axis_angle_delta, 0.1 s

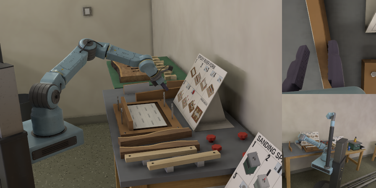R 746 -115 65, 53 -25 -81, -43 -90 0, 30. Base. Camera -710 -1527 693, 63 71 -31, 73 -68 -5

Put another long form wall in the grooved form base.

position: 0.5 -0.2 -1.5; rotation: -0.10 -0.19 0.98 0.3
base: 0.0 0.0 0.0
